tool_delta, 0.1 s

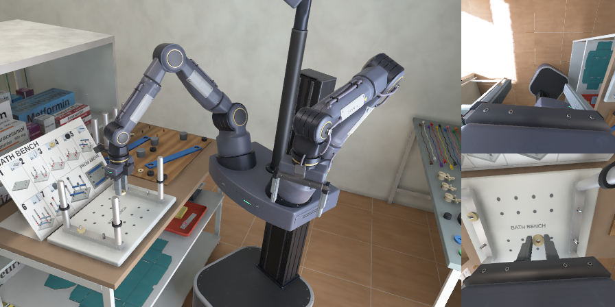R -331 782 1118, 0 100 0, 31 0 95, 23. L 215 553 781, 0 100 0, -91 0 42, 110. Base. Camera 1618, 4 47 88, 100 -8 0

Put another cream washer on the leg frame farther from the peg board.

R492443502500501486477 L500500500 B500500500
